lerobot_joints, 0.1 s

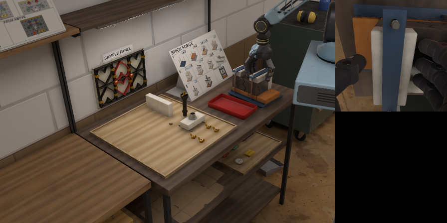R joints 89 76 46 94 -74 47 17, 440 -575 146, 0 0 -100, 91 -42 0, 74, tips 0 -50 176, 30 48 178, 0 47 178, -30 48 178. Torso joints 856. Base. Camera 59 1307 1052, 38 -77 -51, -91 -42 -5
{"j1.pos": 88.7, "j2.pos": 75.9, "j3.pos": 46.5, "j4.pos": 93.5, "j5.pos": -74.0, "j6.pos": 46.9, "j7.pos": 17.4, "grip.pos": 49, "thumb_x.pos": 0.0, "thumb_y.pos": -49.9, "thumb_z.pos": 175.7, "index_x.pos": 30.3, "index_y.pos": 47.6, "index_z.pos": 178.1, "middle_x.pos": 0.0, "middle_y.pos": 47.5, "middle_z.pos": 178.2, "ring_x.pos": -30.3, "ring_y.pos": 47.8, "ring_z.pos": 178.1, "t1.pos": 856.0, "forward.pos": 0.0, "left.pos": 0.0, "turn_left.pos": 0.0}

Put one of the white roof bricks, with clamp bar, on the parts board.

{"j1.pos": 88.7, "j2.pos": 75.9, "j3.pos": 46.5, "j4.pos": 93.6, "j5.pos": -74.0, "j6.pos": 46.9, "j7.pos": 17.4, "grip.pos": 43, "thumb_x.pos": 0.0, "thumb_y.pos": -44.9, "thumb_z.pos": 175.7, "index_x.pos": 30.3, "index_y.pos": 42.6, "index_z.pos": 178.1, "middle_x.pos": 0.0, "middle_y.pos": 42.5, "middle_z.pos": 178.2, "ring_x.pos": -30.3, "ring_y.pos": 42.9, "ring_z.pos": 178.1, "t1.pos": 856.0, "forward.pos": 0.0, "left.pos": 0.0, "turn_left.pos": 0.0}
